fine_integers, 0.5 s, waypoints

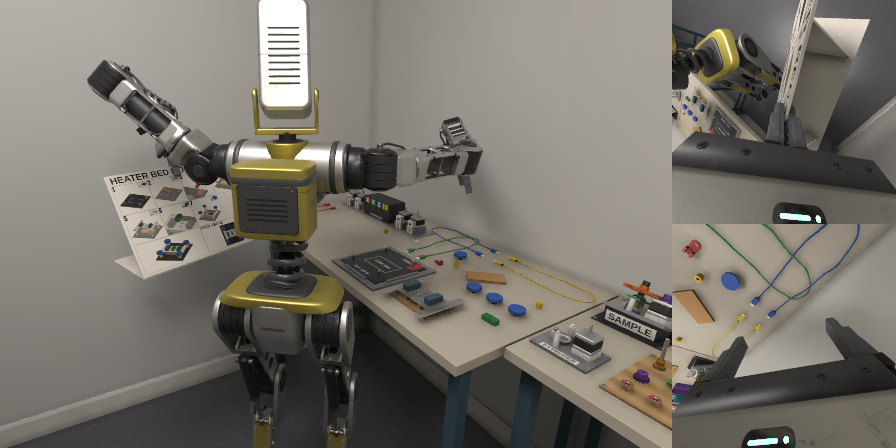R 545 -483 227, 2 -29 -96, 100 9 0, 110. L 217 421 306, -39 -34 -86, 43 75 -50, 3. Base. Camera -930 -304 573, 93 18 -32, 19 -98 0
54497,-48322,22660,19662,21484,-2976,11000,21730,42067,30641,-7719,-26637,6518,282,0,0,0

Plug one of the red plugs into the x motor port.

54474,-48348,22660,19648,21477,-2952,11000,21721,42034,30731,-7727,-26597,6570,0,0,1,3040
